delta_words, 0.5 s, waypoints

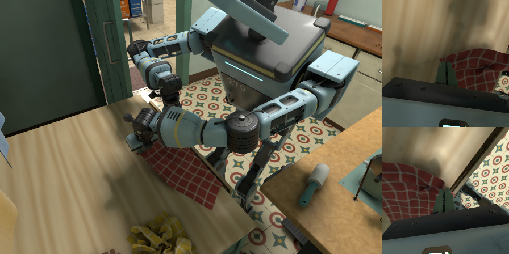R -55 737 814, 0 100 0, 17 0 99, 2. L -167 738 663, -21 94 27, 80 1 60, 2. Base. Camera 974, 3 68 74, 100 -4 0

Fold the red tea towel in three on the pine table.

R right 6 near 38 ccw 4 close 2 L right 17 near 44 ccw 4 close 2 B492493464
